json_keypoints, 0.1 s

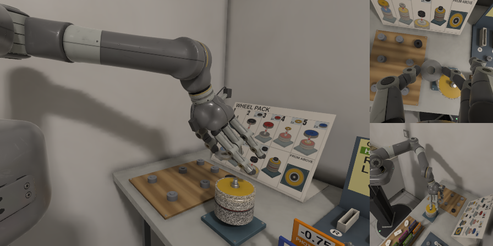R 592 -209 167, 39 -28 -88, -57 -82 1, 50, tips 0 -38 176, 30 98 176, 0 36 178, -30 106 172. Base. Camera 10 -256 374, 94 26 -21, 27 -96 1
{"arm": {"points": [545.0, -174.9, 272.6, 611.8, -179.7, 167.1, 572.2, -237.5, 167.9], "thumb": [0.0, -37.7, 175.9], "index": [30.3, 97.8, 175.7], "middle": [0.0, 35.7, 177.9], "ring": [-30.3, 105.8, 171.8]}, "base": [0.0, 0.0, 0.000]}

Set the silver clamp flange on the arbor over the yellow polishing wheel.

{"arm": {"points": [500.2, -195.9, 276.3, 561.7, -206.1, 170.1, 531.2, -251.9, 171.1], "thumb": [0.0, -27.6, 173.9], "index": [30.3, 97.7, 175.8], "middle": [0.0, 19.7, 174.0], "ring": [-30.3, 108.0, 170.7]}}
